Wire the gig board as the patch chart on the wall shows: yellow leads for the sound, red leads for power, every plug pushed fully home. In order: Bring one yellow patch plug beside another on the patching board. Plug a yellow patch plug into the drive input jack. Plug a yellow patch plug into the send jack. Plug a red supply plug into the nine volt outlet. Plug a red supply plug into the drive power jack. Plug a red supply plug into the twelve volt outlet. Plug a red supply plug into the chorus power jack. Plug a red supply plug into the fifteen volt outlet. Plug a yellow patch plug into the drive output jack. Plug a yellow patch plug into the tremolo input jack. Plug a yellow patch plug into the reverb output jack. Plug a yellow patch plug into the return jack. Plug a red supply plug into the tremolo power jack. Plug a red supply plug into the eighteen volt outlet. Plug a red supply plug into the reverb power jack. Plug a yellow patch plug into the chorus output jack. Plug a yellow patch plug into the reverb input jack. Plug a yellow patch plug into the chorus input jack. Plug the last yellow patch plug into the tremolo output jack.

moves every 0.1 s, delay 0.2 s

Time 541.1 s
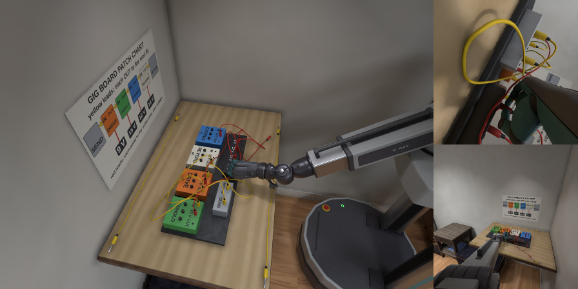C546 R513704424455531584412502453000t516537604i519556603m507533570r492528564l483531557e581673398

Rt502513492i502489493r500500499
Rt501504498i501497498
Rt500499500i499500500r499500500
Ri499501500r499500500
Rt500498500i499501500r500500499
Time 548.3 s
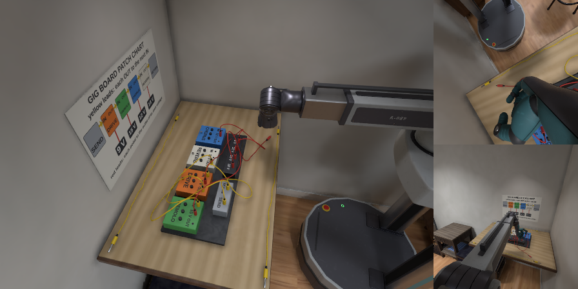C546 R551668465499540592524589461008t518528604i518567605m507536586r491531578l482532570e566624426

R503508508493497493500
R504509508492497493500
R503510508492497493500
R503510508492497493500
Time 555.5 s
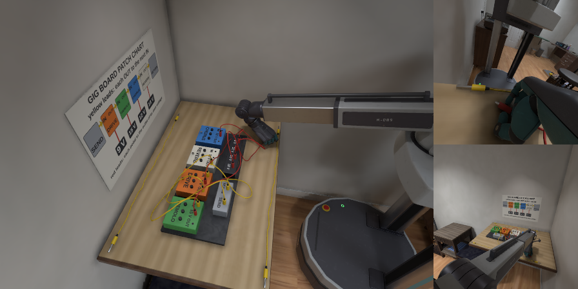C546 R560723478519595523577500436003t518530604i519561605m506536587r492531579l482532570e548668471

Rt500504500i501495499
Rt500505500i501496499
Rt500505500i501496499
Rt499502499i500498498m500500499r500500499
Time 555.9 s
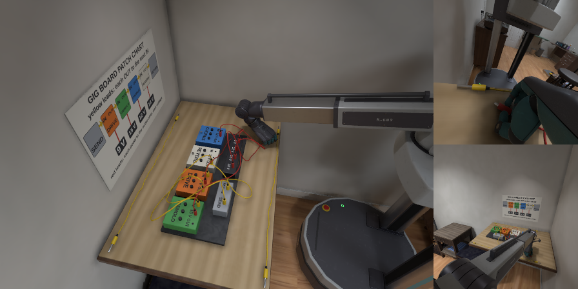C546 R560723478519595524577500436000t518533604i520556604m506536587r492531579l482532570e548668471

R500503500t500506497i501493496m500499497r500499496l501500497
Rt500510494i502490493m500498496l501499496
Rt500511495i502489493m500498496r500499496
Rm500498496r500499496l501499496
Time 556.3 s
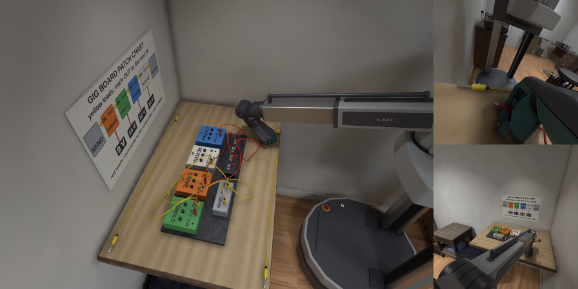C546 R560723478519595524577500436000t519535604i519556603m506535584r492531576l483532568e548668471

Rm500498496r500499496l501499496
Rt500509494m500499496r500499496
Rt500509495m500499496l501500497
Rt500504498i500495497m500500499r500500499l500500499
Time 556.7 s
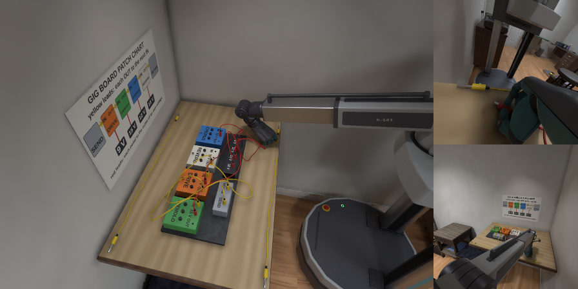C546 R560723478519595524577500436000t519536604i521556603m506533579r492529572l483530563e548668471

R501502500500501499500t500499500i499500500m500501502r500501502l500500502
Ri500501500m500501503
Rt500499500
Rt500498500i501500500
Rt499499500i500501500m500501504r499501503l500501503
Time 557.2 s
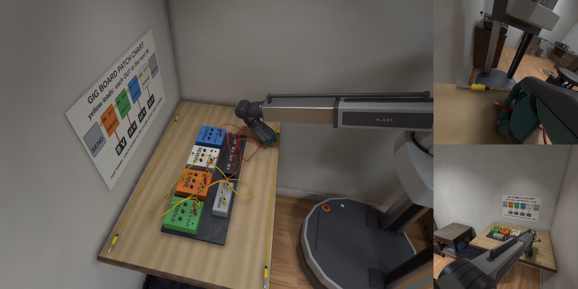C546 R560723478520595523576500435000t519535604i520558604m506533580r492530573l483530564e548668471

R500503501t499505498i500496497m500502505l499502505
R500503501t499510496i500491495m500501500r500500498l500501502
R500504501t500513495i501488493m500499496r500499496l501500497
hold
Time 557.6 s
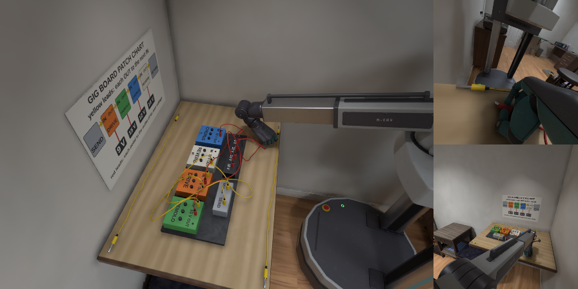C546 R560723478520595524576500435000t519535603i520558603m506535584r491531576l482531567e548669471

Rm500499496r500499496l501500496
R500505500m500499496r500499496l501500496
Rm500499496r500499496
Rt500511494m500499496r500499496l501500496
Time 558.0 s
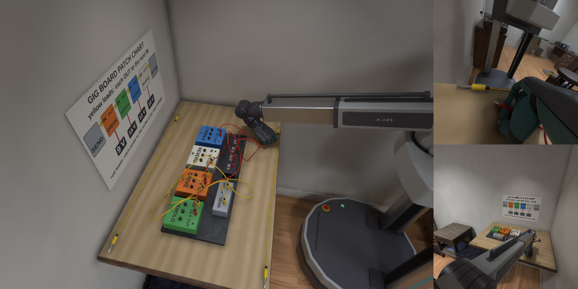C546 R560723478520595524576500435000t519537603i521557603m507533579r492530572l483531563e548669471

Rm500499496r500499496l500500497
Rm500499496r500500496
Rm500500496r500500496l500500499
R501501501500500500500
R502495502500500501500
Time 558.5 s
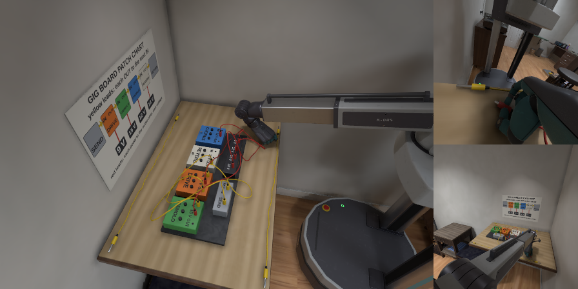C546 R560723478520595524576500435000t520537603i521557603m507532572r492529566l483531557e548669471

R503484502501500503500m500500499r500500497
R504472501502500504500t500510494i500491495
R503475500502500503500t500506496i499495497
R501488500t501505496i500496498
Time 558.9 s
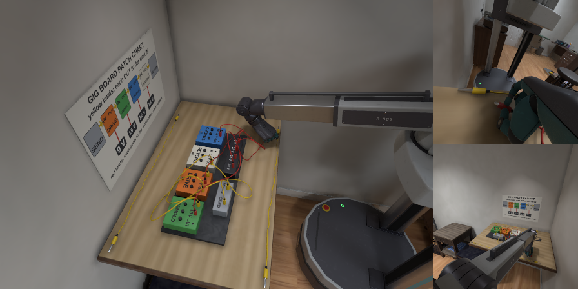C546 R561717479517595525576504435000t518537604i521556603m507532570r492528565l483531556e551662471

hold
hold
hold
Rt500504497
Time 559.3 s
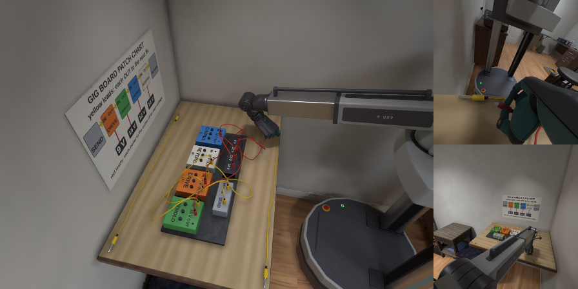C546 R561714479515595526576505435000t519537604i520558604m507532570r492528564l483531556e552659470

hold
hold
R506491495504501503500
R511483489508501506500
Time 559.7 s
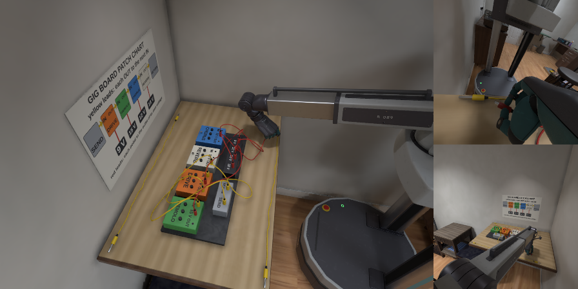C546 R561714479516595526576505435000t518537604i520558604m507532570r492528564l483531556e552659470

R512480485510500507500
R510482484510499506500
R508482484509499506500
R507482483509499507500
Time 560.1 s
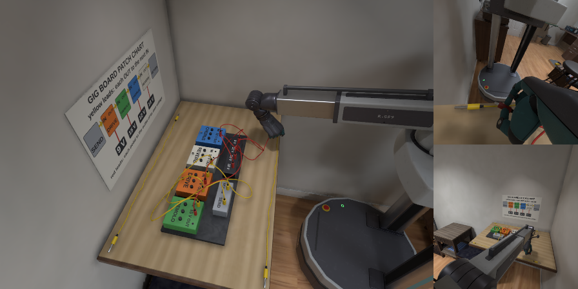C546 R566706474507592538575521437000t518537604i520558604m507532570r492528564l483531556e561650460

R504484481508498507500
R501486478508497506500
R498488477507496506500
R497488475507496507500
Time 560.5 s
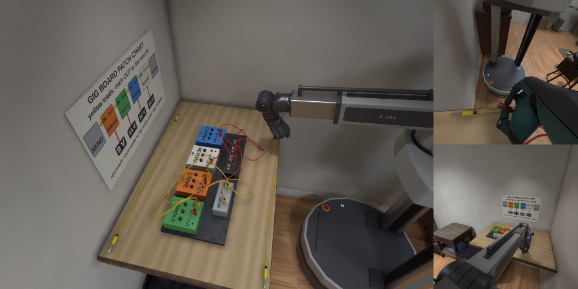C546 R567699466497587549574536442000t518537604i520558604m507532570r492528564l483531556e569642446

R495486466508494509500
R492484457509492511500
R491485461508493511500
R492488471506495510500t501506496i500494497
